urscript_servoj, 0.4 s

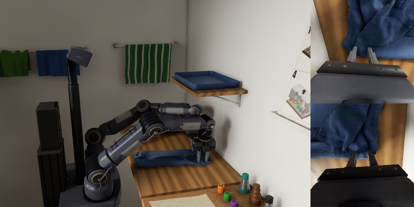R joints -3 47 10 58 -18 78 -70, 608 -143 26, 2 18 -98, 99 -10 0, 32. L joints -11 65 35 37 -40 89 -64, 626 -5 22, -2 -17 -99, -99 10 0, 33. Torso joints 360. Base. Camera 62 -1448 729, 21 94 -27, 98 -22 -1
servoj([-0.0604, 0.8141, 0.1762, 1.0039, -0.3086, 1.3546, -1.2164]) # right
rq_move(181) # right
servoj([-0.1883, 1.1397, 0.6053, 0.6457, -0.6910, 1.5615, -1.1190]) # left
rq_move(179) # left
set_torso([0.360])
set_base([0.000, 0.000, 0.0000])

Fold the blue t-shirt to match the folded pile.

servoj([-0.0586, 0.8198, 0.1754, 1.0112, -0.3095, 1.3419, -1.2154]) # right
servoj([-0.1845, 1.1437, 0.6032, 0.6590, -0.6913, 1.5463, -1.1145]) # left
